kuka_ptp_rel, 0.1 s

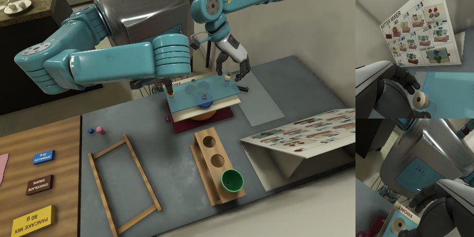R joints 115 29 -93 86 143 -101 -95, 408 -113 214, -5 2 -100, -93 37 5, 46, tips 15 16 124, 24 77 125, 6 77 125. L joints 111 22 -87 117 72 -114 123, 464 97 177, 0 0 -100, -82 -58 0, 46, tips 15 -16 124, 24 -77 125, 7 -77 125. Torso joints 261. Base. Camera 741 -244 603, -46 20 -87, 52 85 -8

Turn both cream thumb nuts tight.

R: PTP_REL {A1 0.63, A2 -0.69, A3 -1.03, A4 0.45, A5 -0.40, A6 -0.43, A7 -2.83}
R: GRIP(46.2)
L: PTP_REL {A1 0.23, A2 -0.01, A3 0.20, A4 0.03, A5 0.22, A6 -0.17, A7 -0.01}
L: GRIP(46.1)
SET_torso({t1 -1.6})
